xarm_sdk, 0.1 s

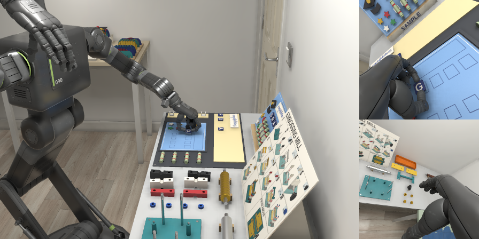R 425 -408 549, -1 0 -100, 100 0 -1, 96, tips 15 -12 123, 21 106 124, 4 106 125, -13 107 122, -28 104 102. L 405 328 10, 1 0 -100, -93 -38 -1, 10, tips 17 -29 107, 18 -63 109, 7 -45 62, -10 -43 56, -22 -42 51. Base. Camera 1080 -1048 818, -42 80 -44, 89 45 -2
right.set_servo_cartesian([425.0, -407.6, 548.7, -179.7, 0.0, 90.1])
right.set_gripper_position(850)
right.move_thumb(15.0, -12.0, 123.1)
right.move_index(21.1, 105.6, 124.2)
right.move_middle(4.0, 106.3, 125.3)
right.move_ring(-12.5, 106.7, 121.6)
right.move_little(-28.1, 104.4, 102.2)
left.set_servo_cartesian([405.4, 328.1, 10.1, -179.7, -0.1, -67.9])
left.set_gripper_position(90)
left.move_thumb(17.5, -28.7, 107.4)
left.move_index(17.9, -62.9, 108.6)
left.move_middle(6.6, -44.7, 62.5)
left.move_ring(-9.9, -43.2, 55.8)
left.move_little(-22.1, -42.2, 50.9)
base.move(0.0, 0.0, 0.0)

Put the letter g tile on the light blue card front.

right.set_servo_cartesian([424.8, -407.7, 548.7, -179.7, 0.0, 90.1])
left.set_servo_cartesian([405.2, 329.1, 8.4, -180.0, -0.2, -67.9])
left.set_gripper_position(0)
left.move_thumb(17.8, -39.8, 101.9)
left.move_index(20.1, -50.1, 102.2)
left.move_middle(6.6, -44.7, 62.4)
left.move_ring(-10.0, -43.3, 55.4)
left.move_little(-21.8, -42.2, 51.0)
